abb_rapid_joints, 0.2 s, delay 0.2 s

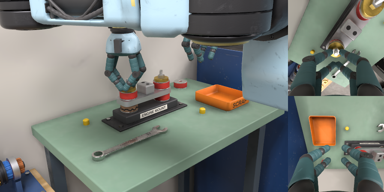R joints 124 44 -124 111 -70 73 147, 442 -174 149, 0 0 -100, 0 100 0, 27, tips 19 -21 131, 19 21 131, -19 21 131, -19 -21 131. L joints 90 27 -92 93 -90 88 -78, 482 73 110, 0 0 -100, -81 -59 0, 13, tips 18 15 130, 19 -15 131, -19 -6 130, -19 6 131. Torso joints 701. Base. Camera -119 495 346, 73 -59 -35, -64 -77 -4
T_ROB_R: MoveAbsJ [124.1,43.5,-124.1,111.0,-70.1,73.5,147.2], vmax, fine, tool0;
T_ROB_R: g_MoveTo 26.5;
T_ROB_R: Set_thumb [18.6,-21.4,130.7];
T_ROB_R: Set_index [18.6,21.3,130.7];
T_ROB_R: Set_middle [-18.6,21.2,131.2];
T_ROB_R: Set_ring [-18.6,-21.5,131.5];
T_ROB_L: MoveAbsJ [90.2,27.5,-91.5,92.8,-90.2,88.4,-78.3], vmax, fine, tool0;
T_ROB_L: g_MoveTo 13.3;
T_ROB_L: Set_thumb [18.2,14.8,130.5];
T_ROB_L: Set_index [18.6,-14.7,130.6];
T_ROB_L: Set_middle [-18.6,-6.4,130.2];
T_ROB_L: Set_ring [-18.6,5.7,130.6];
Set_torso [701.4];
Set_base [0.0,0.0,0.0];

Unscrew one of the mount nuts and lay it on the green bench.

T_ROB_R: g_MoveTo 26.6;
T_ROB_R: Set_thumb [18.6,-21.7,130.7];
T_ROB_R: Set_index [18.6,22.1,130.5];
T_ROB_R: Set_middle [-18.6,21.1,131.2];
T_ROB_R: Set_ring [-18.6,-21.3,131.5];
T_ROB_L: MoveAbsJ [89.7,25.2,-91.1,93.1,-90.6,88.7,-17.1], vmax, fine, tool0;
T_ROB_L: g_MoveTo 0.4;
T_ROB_L: Set_thumb [18.3,10.5,129.4];
T_ROB_L: Set_index [18.6,-7.7,128.5];
T_ROB_L: Set_middle [-18.6,-0.6,127.7];
T_ROB_L: Set_ring [-18.6,-0.4,128.0];
Set_base [-0.1,0.0,0.0];
